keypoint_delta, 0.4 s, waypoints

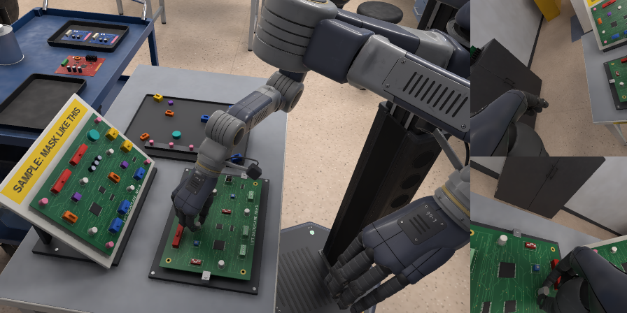R -62 706 487, 0 100 0, -62 0 -78, 2, tips 15 34 124, 16 59 125, 6 44 73, -10 41 64, -21 39 58. L 200 443 237, 0 100 0, 94 0 33, 96, tips 15 12 123, 21 -106 124, 4 -106 125, -13 -107 122, -28 -104 102. Base. Camera 751, 3 70 71, 100 -4 0

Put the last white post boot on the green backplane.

R500502501497500495503500501t500501499i500498499m500500501r500499501l499500501 L500500500499500500499500500 B500500500
